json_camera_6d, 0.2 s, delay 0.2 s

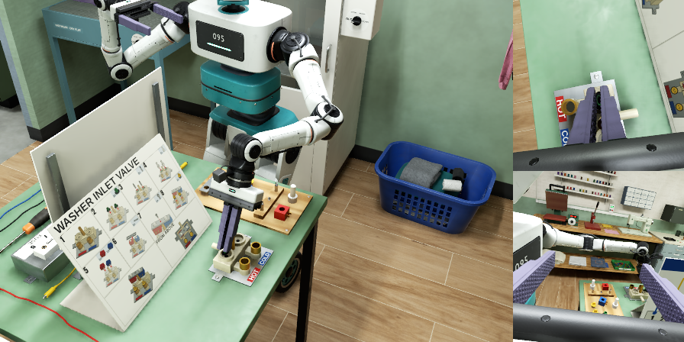R -284 -447 1564, 80 44 -40, -58 45 -68, 128. L -81 189 1304, -22 95 23, -87 -29 40, 7. Base. Camera 992, 0 -81 -59
{"right": {"position": [-0.284, -0.447, 1.564], "rotation": [0.118, -0.776, -0.619, -0.584, 0.450, -0.675], "gripper": 0.128}, "left": {"position": [-0.081, 0.189, 1.304], "rotation": [-0.444, 0.111, -0.889, -0.869, -0.295, 0.397], "gripper": 0.007}, "base": [0.000, 0.000, 0.000]}

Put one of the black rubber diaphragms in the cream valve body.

{"right": {"position": [-0.284, -0.447, 1.565], "rotation": [0.118, -0.776, -0.619, -0.584, 0.450, -0.676], "gripper": 0.128}, "left": {"position": [-0.080, 0.192, 1.307], "rotation": [-0.444, 0.111, -0.889, -0.869, -0.295, 0.397], "gripper": 0.006}, "base": [0.000, 0.000, 0.000]}
